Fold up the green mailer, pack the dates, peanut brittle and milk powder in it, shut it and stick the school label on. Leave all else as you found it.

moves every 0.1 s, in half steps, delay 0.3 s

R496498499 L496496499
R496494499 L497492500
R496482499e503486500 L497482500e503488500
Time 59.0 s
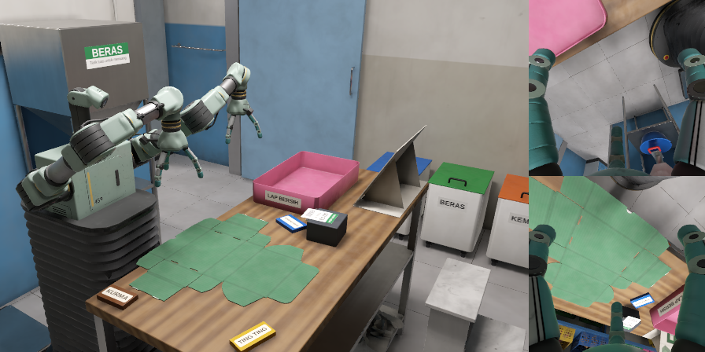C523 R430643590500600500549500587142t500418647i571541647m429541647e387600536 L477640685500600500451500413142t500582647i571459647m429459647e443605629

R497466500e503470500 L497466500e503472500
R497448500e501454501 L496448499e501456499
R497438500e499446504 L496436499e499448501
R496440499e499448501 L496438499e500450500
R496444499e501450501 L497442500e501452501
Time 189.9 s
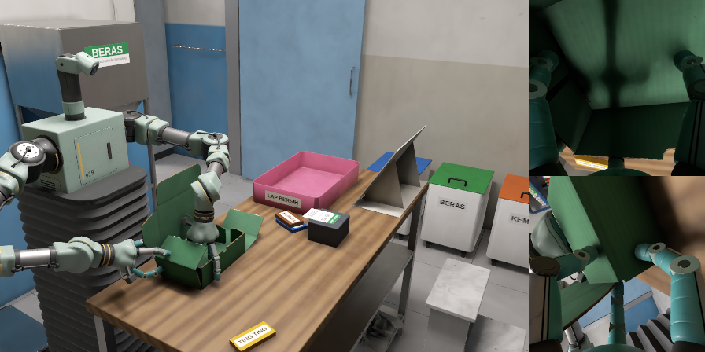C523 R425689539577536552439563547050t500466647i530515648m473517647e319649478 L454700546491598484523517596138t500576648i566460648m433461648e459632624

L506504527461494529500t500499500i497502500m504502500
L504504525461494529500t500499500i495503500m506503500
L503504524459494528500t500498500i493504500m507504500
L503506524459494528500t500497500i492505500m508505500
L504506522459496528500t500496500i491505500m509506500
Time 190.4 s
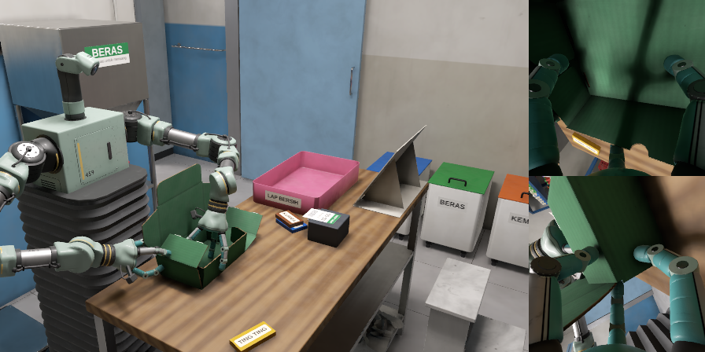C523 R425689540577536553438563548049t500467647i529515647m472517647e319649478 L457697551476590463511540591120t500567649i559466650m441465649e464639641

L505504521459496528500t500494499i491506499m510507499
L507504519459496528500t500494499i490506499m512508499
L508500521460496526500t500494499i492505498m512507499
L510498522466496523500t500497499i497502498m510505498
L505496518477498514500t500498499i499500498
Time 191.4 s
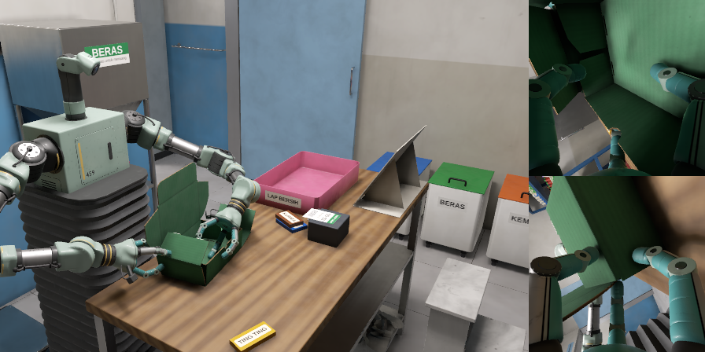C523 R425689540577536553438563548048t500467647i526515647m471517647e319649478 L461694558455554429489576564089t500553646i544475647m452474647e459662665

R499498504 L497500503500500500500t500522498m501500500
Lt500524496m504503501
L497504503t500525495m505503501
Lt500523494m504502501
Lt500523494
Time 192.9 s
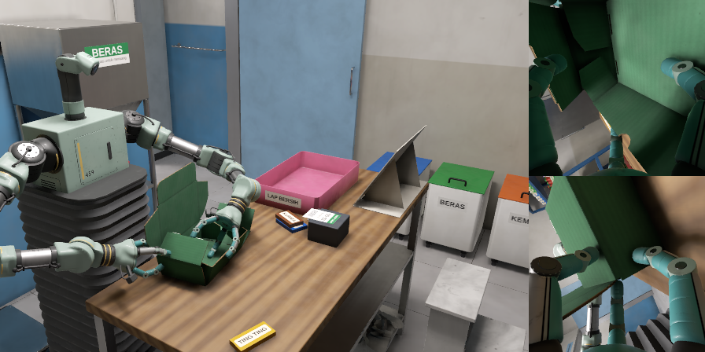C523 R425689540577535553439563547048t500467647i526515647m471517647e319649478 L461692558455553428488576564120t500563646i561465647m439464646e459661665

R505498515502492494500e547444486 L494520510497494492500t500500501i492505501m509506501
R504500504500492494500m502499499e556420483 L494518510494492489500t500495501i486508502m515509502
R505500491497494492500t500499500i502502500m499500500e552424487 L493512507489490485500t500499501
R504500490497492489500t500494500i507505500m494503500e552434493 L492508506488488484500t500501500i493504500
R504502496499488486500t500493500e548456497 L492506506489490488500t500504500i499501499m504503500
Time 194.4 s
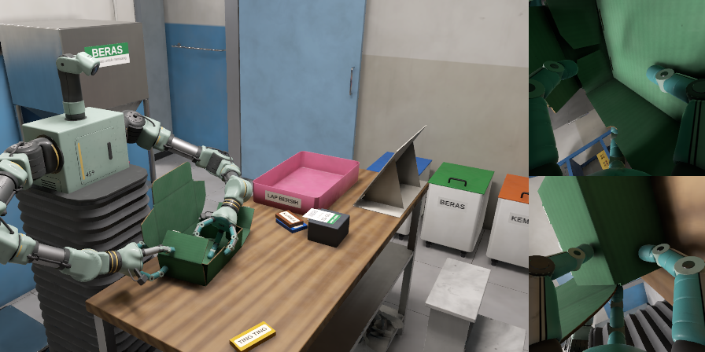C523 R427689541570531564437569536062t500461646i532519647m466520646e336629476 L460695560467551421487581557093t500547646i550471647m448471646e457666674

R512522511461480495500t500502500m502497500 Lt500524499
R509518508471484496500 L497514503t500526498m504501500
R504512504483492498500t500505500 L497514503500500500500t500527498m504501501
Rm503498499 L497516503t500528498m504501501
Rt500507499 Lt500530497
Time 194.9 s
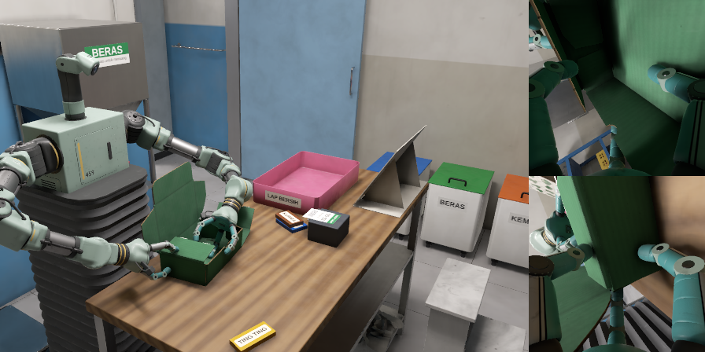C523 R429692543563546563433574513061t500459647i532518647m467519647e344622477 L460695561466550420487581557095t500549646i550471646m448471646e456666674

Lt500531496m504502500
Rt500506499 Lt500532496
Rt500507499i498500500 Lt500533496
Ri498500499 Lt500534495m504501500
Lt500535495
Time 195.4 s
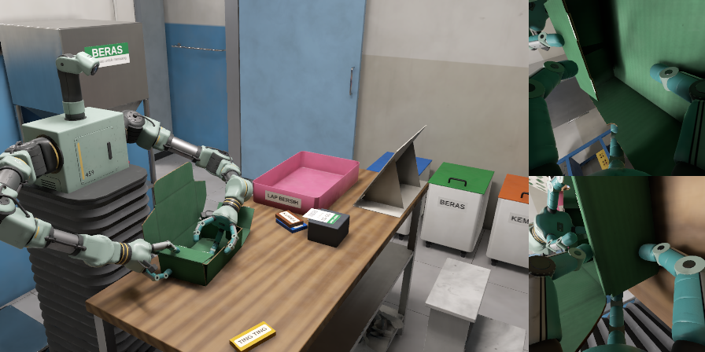C523 R429693544562548562434575508060t500461647i533519647m467519647e346621478 L460694561466550420486581557095t500551646i550471646m449471647e456666674

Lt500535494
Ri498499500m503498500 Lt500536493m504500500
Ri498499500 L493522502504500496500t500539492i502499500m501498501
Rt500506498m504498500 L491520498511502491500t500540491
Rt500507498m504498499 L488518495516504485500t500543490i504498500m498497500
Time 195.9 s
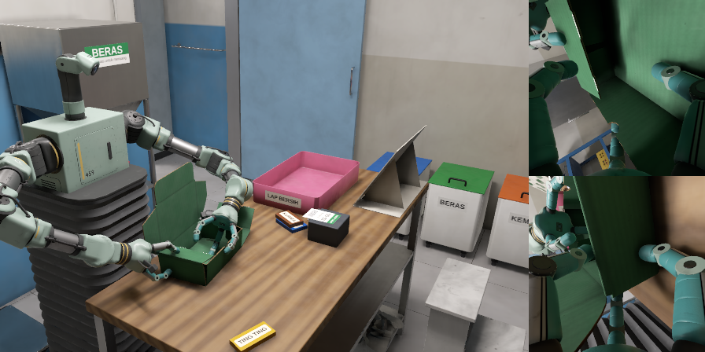C523 R429693544562549562434575508059t500462647i533519646m467519647e346621478 L460694561466550420486581556096t500553646i550471646m450472647e457666674

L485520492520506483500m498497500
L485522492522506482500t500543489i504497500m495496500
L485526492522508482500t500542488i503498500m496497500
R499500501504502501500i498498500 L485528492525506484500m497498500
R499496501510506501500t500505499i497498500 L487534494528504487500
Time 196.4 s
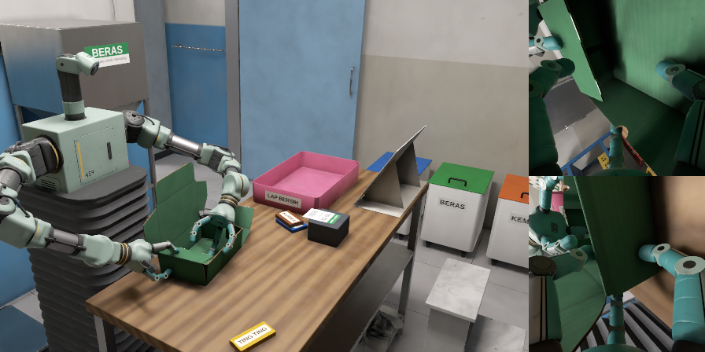C523 R429693543562549562434574508058t500464646i532519647m468518647e346621478 L459693559470559425495577563106t500559647i553469647m447468647e459661671

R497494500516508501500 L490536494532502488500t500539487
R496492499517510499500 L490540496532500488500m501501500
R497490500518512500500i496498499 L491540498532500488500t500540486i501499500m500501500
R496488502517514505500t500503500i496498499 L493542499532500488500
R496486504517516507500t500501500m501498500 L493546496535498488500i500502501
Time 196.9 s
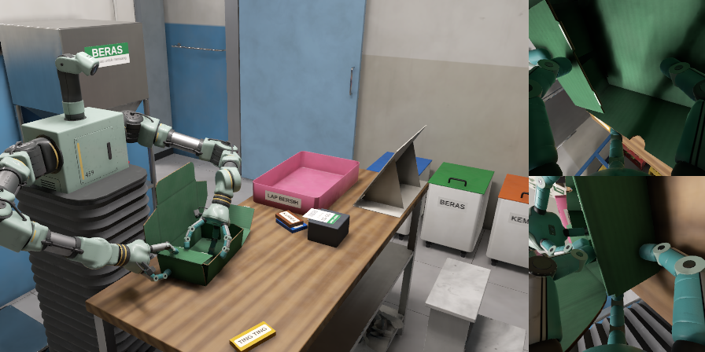C523 R429693543564545562434574515058t500464646i534519647m469519647e344623477 L457694555475576440506563577115t500564646i556468647m442465647e463652662

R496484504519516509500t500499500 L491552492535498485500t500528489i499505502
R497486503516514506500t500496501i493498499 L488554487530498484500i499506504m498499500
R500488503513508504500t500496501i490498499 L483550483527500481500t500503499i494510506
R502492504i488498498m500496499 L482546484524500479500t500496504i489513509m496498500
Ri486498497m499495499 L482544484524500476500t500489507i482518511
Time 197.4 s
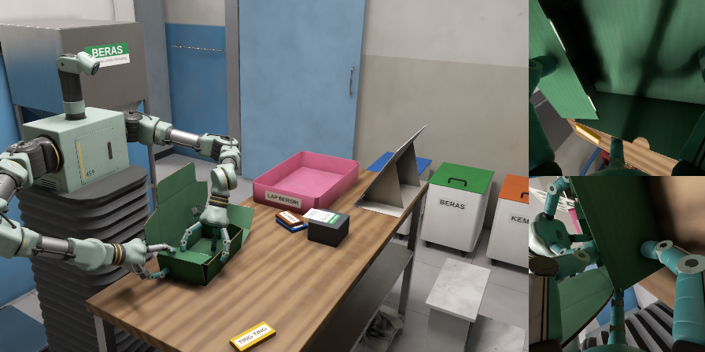C523 R428691543569540560433569530057t500467646i537519647m470519646e337629476 L457695555479588457509546588142t500596637i565457642m442466647e465643650

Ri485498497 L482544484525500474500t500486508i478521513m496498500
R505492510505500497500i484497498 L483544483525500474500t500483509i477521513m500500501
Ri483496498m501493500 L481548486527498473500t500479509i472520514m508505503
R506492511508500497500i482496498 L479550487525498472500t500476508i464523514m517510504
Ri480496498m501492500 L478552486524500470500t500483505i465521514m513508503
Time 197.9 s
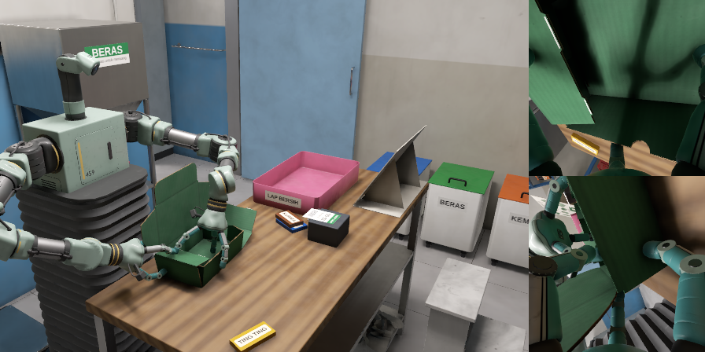C523 R427690542570540559433565535063t500464647i538520646m468521646e335630476 L457697552479592467512536593142t500591641i583450637m437464647e464640642

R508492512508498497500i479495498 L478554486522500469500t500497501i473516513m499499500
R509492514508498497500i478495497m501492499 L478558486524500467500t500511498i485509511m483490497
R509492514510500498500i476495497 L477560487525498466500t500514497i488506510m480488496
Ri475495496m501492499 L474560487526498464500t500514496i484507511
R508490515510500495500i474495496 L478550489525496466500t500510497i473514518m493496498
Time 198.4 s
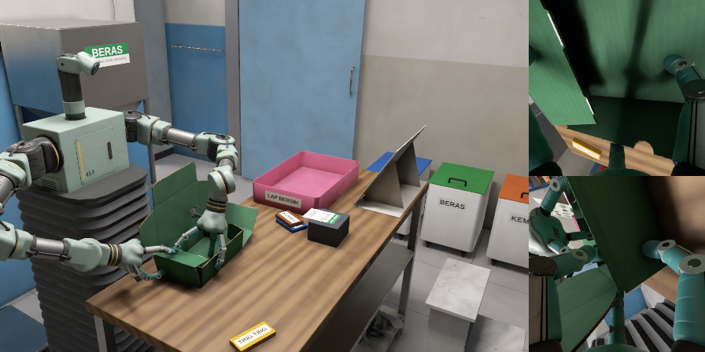C523 R427690542570540559433564537063t500464647i539520647m468520647e334630475 L456696550478593472515532594134t500569650i583453637m447470650e463637637

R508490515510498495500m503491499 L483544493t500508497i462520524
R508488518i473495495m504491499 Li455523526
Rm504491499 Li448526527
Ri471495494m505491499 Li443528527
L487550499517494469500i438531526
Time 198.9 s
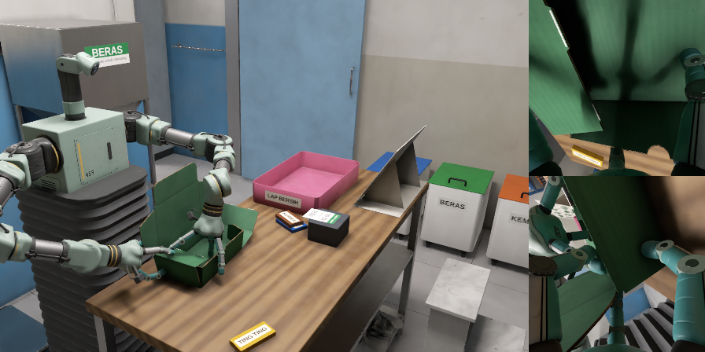C523 R426690541571539559433563539063t500464647i537519647m466519647e333631475 L455697548480595478518526595142t500584646i598446627m429459647e462636632

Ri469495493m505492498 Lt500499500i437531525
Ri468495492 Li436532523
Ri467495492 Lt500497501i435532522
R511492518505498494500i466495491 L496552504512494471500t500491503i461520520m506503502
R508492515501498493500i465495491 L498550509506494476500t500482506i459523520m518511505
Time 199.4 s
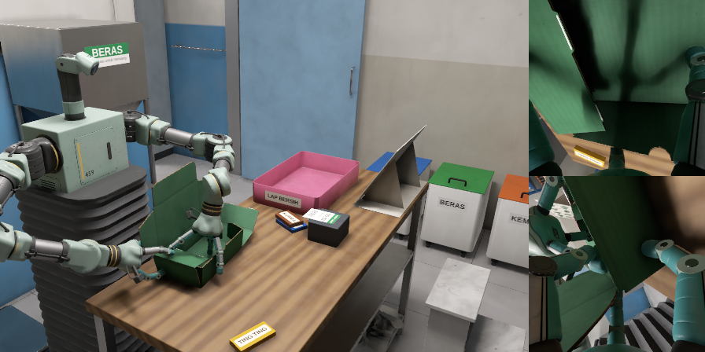C523 R426690541571539559433563539062t500464647i538519647m467518647e334630475 L454697548479595477518526595142t500587644i594447631m429459647e461636631

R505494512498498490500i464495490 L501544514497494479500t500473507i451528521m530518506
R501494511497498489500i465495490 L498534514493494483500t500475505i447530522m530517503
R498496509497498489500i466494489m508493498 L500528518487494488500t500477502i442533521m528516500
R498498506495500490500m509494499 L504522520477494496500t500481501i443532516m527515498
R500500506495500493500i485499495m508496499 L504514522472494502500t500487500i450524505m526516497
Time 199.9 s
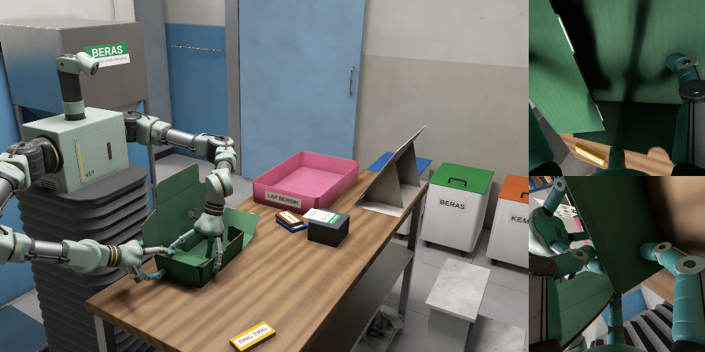C523 R427691541572539558435566537059t500464647i531520647m464517647e333632476 L454697549477593472517532593138t500569650i590450635m449471652e462638635

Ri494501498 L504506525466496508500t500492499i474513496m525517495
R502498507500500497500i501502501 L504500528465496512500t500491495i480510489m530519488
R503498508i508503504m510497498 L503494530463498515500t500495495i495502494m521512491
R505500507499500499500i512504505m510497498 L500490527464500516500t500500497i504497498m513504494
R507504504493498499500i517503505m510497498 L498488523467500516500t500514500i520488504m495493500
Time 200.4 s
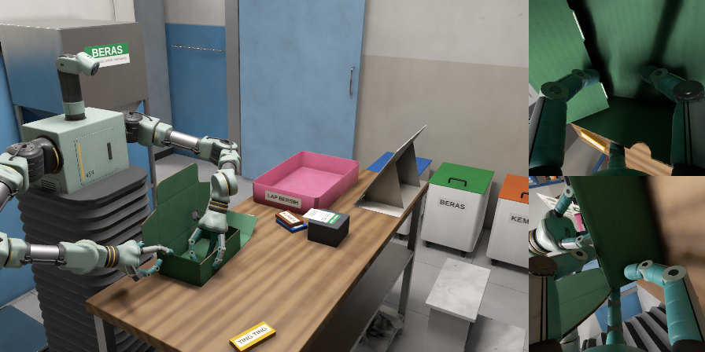C523 R426691541573537557438571534046t500464647i505517639m465516647e329637476 L456698553475585454513550586061t500540650i525486649m459478651e464645648

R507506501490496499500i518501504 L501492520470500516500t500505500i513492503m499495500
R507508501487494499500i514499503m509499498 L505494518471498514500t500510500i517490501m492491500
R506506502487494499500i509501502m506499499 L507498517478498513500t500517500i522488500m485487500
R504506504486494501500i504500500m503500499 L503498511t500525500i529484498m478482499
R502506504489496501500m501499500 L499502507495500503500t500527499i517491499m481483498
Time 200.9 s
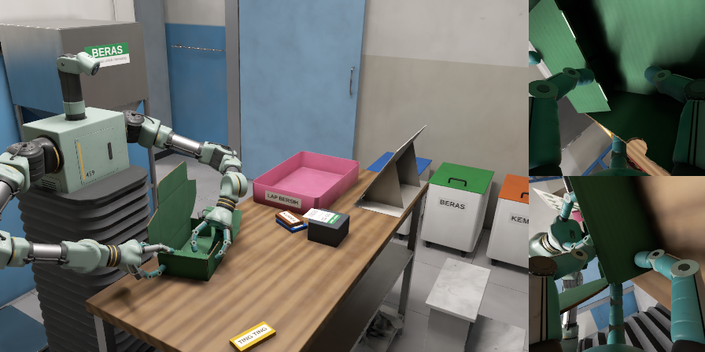C523 R426691542572538558438572530052t500463647i526519646m471516646e330637476 L457696557466568435504570571069t500544646i534480647m460483647e461657663

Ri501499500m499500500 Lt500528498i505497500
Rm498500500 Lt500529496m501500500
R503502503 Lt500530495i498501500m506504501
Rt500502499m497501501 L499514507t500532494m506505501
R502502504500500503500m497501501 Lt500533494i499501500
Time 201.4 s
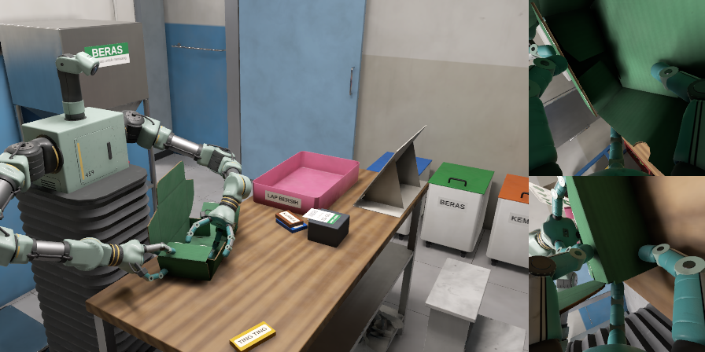C523 R427692542570542557437575522056t500462647i532519647m473517645e333634476 L458694558464560429501577564115t500553647i559466646m436462645e460661668

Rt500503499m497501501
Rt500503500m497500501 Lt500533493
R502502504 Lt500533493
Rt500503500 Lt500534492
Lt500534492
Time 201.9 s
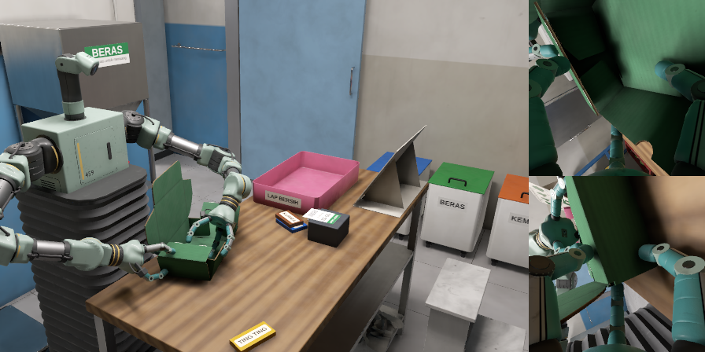C523 R427692542570542558437574522059t500462646i533519647m469519646e333634476 L458693558463560429501577564110t500557647i557467646m442467646e460661668

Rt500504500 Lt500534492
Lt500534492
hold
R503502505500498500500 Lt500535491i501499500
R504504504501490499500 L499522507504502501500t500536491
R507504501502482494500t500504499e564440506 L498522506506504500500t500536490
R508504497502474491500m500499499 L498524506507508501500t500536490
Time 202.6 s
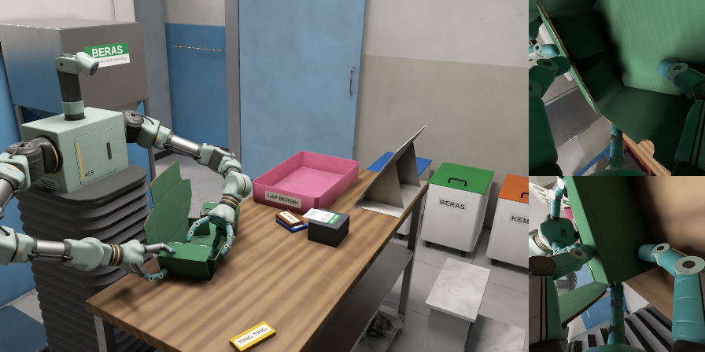C523 R427692542570542558437574522059t500462647i533519647m468519647e334634476 L458693558463560429501577564112t500560646i557467647m442467646e460660668

R510504495502468489500t500504499e570458514 L498524506507508501500
R508504494502464489500e562478515 L498524506509508502500t500536489
R510506495504462487500m502498500 L496524504507508501500
R510504495504464487500t500502500 L496524504507510501500t500536489
R511504497504464487500m503498500 L496524504508510500500m500499500
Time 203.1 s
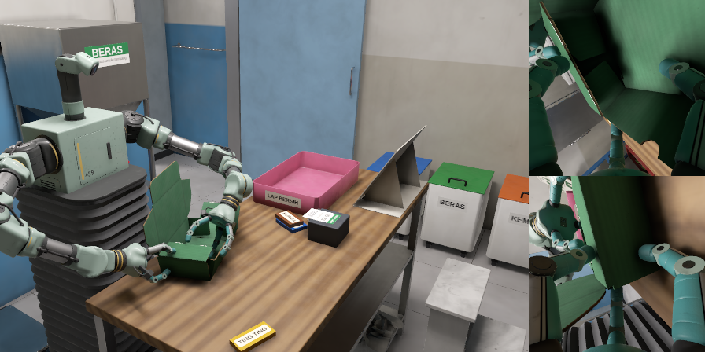C523 R428692542564537568440578514059t500464646i533519647m466519647e344624477 L458693557461561432503575566114t500561647i558466647m442467646e461659665

R508502500501474493500t500501500e540512512 L495526503508510500500t500538488i503498500m497497501
R504502504500488500500m504499499 L492524503510514498500m497497501
R503500508499504507500m505499499 L490526502511516497500t500537488m498497501
R502498510498512509500t500500501 L489526501511518497500t500535488
R502498513498512509500 L490526502508514497500
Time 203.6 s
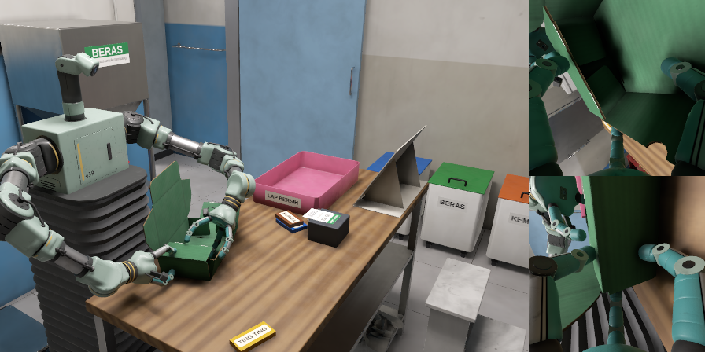C523 R429693541546529584446584501059t500465646i533519647m466518647e355624480 L457693556456565438507572569118t500564646i559466647m440466646e462656660

R502498513496510507500m504499500 Lm503500500
R502500513495508506500t500501500i499500500 Lt500509499i495503501m506503501
R502498513 Lt500494502i485509502m515508503
R503500511497504503500m502498500 Lt500485503i476514501m524514503
Rt500501499m501498500 L495518503t500490502i482511500m521512502
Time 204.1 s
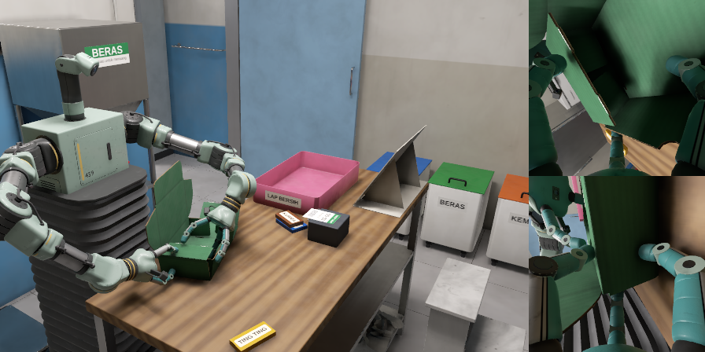C523 R429693542549532581442582503058t500463647i533518647m469519646e354623480 L455693555452570447517567573126t500569646i561465647m436463647e463652654

Ri498501500 Lt500496500i493504499m512507500
R499498504500500500500i498500500m501498500 Lt500500499m508504499
R499498504 Lt500504499i504498499m504502499
Ri498500500 Lt500506500i506497500m502500500
Rm502498499 Lt500508500i507496500m500499500
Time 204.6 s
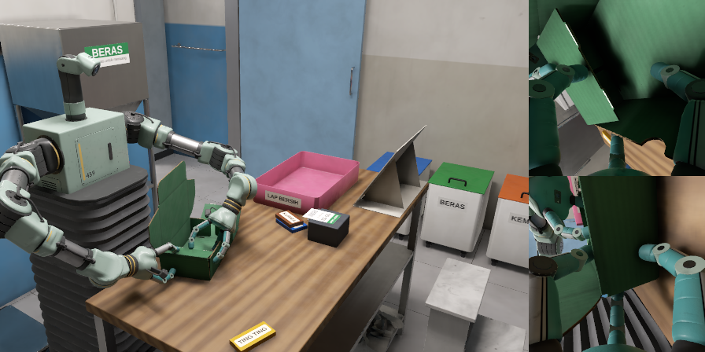C523 R430693543551535579441580503058t500464647i533519647m469519647e353622480 L456695556452570447516566573088t500552648i540477648m449471649e463653654

Rt500499500 Li506497500m500499500
Ri498499500m502498499 L493506502501502501500t500509500i505497500m499498500
hold
Lt500510500i503499500m499498500
hold
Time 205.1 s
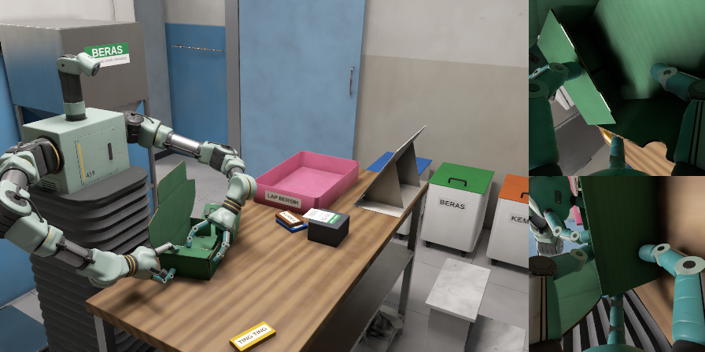C523 R430693543551535579441580502059t500463646i532519647m468519647e353622480 L456695556452570447517567573095t500552647i547473647m447471648e463653655

L495506503i502499499
Rt500501500
Rm502497499 Lm500499500
Ri497498499
Rm503497500 Lt500507500i497502500m504501500
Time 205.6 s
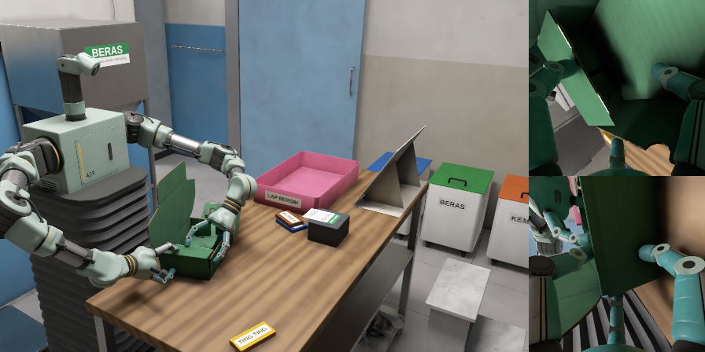C523 R430693543551535578441580502059t500462646i532519647m468519646e353622480 L456695556451570448517566573101t500552647i551470647m444469647e463653654

L496506502508502497500t500504500i493504500m508504500
L497508503515506492500t500501500i491506500m511505500
L500506503521508489500t500501500i492505500
L502506504522504487500t500499500i494504500m510505500
Ri499499500 L502504510520492483500t500501500
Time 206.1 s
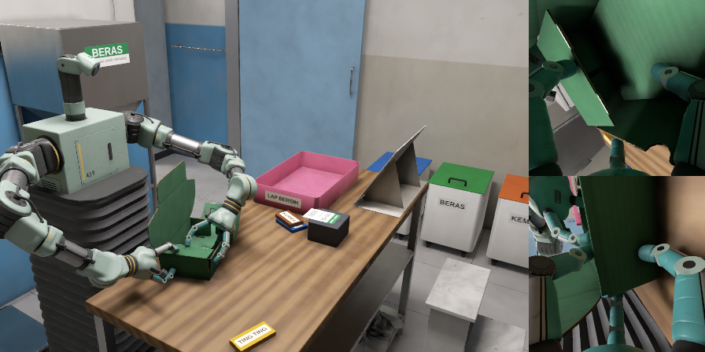C523 R430693544551535579441580502059t500462646i532519646m467519647e353622480 L456695556451571449518566573099t500552647i550471646m445469647e463652654

L498502517516480479500t500498500i495503500m510505500
L498500523514472475500t500495500i493504500m512506500
R499496504500502500500i501501501m504498499 L497500521513472474500m510505500
R498496506503508503500i502501500 L495506514514480472500t500501500i497503500m506503500
R496496507507514504500 L493514507513490474500t500506500i501501500m502500500
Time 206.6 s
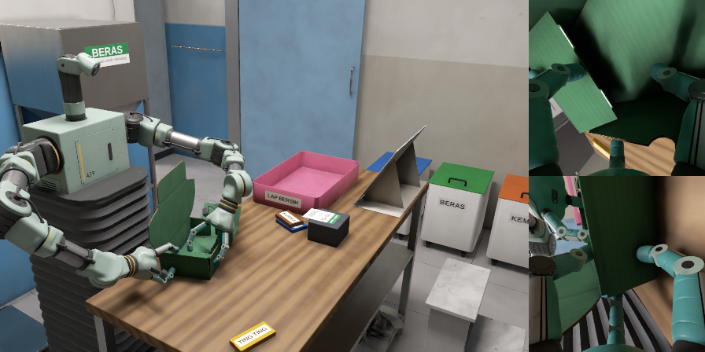C523 R430693544551535579441580503057t500463646i530517646m467518647e353622480 L456697557461582459522552583089t500551647i544474646m451472647e464646651

R496496507509514505500i501501500m503497499 L494520500511496478500t500513500i508498501m495496500
R497494503510510504500 L493526496509498484500i509499502
R499492501510506504500 L493530493508498488500i510499502m495496500
R499490501510506504500i497501500 L490532491508498488500i510500503m498499500
Ri496501500m501497499 L490532491i511500503
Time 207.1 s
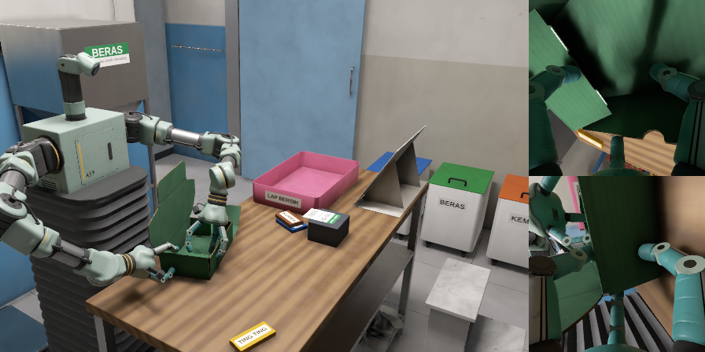C523 R429693544555534576439579509058t500463646i534518646m469519646e351624479 L457696560481590461519542589092t500554647i544470645m452473647e465641653

Ri495500500 Li506501501
Rm500497500 Lt500502501
Li501501500
Ri497499500 Lt500500501i501498500m501500500
R500496503500500503500m500499500 L496516499497500500500t500498501i498499500m503502500
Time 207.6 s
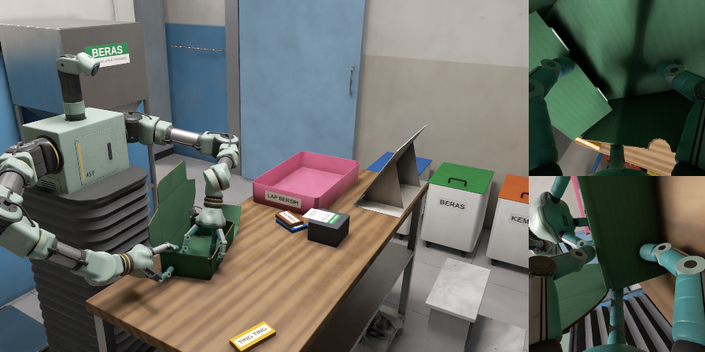C523 R429691544558531576438577515058t500463646i533519647m469518646e349625478 L456699559487593465520537591106t500559646i555470647m448470647e465640650

R499494504502504510500 L496516496503500497500t500500501m501501500
R498488506502508518500 L494518492511500494500t500504501i499498500m497498500
R498486506504512522500 L494520489515500492500t500507501i500498500m495497500
R498486506504512522500i497499499 L494518486515502492500t500508500i502497499m495496499
R496490504504508517500m500499500 L494518489514500494500t500513500i507495499m493495500
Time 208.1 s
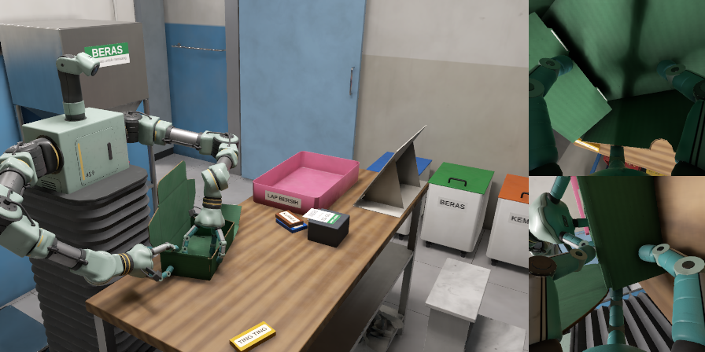C523 R429691544557532575437576516058t500463646i532519647m469518646e349624478 L456699559489594468521534592106t500559646i556469647m448471647e465639648

R499494504 L494516489511500497500t500513499i508494499
R500496503503502503500 L495514490510498495500t500513499i509493499
R502498504m500500501 L494514489508498497500t500512498i507492499m499500500
Ri500501500 L494512489t500517497i512487498m495498500
Ri501500500 L494510489501498499500t500515497i512487497
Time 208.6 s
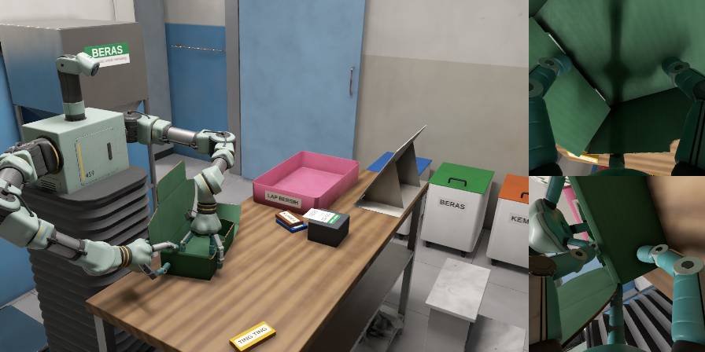C523 R428689545558538572428566523056t500463646i530518646m468518646e349619478 L455701556495598481523520595118t500566647i558469647m439465647e464635637

L492506491t500510497i512486496m496498500
Rm500500499 L491504489t500505498i512485495m497498500
R499498504503502500500 L490502491497496500500t500504499i515483493m495496500
R500498506504502501500i500500501 L490500491t500501501i515482492m495496500
R499498507507502501500 L490500491t500498502i514482491
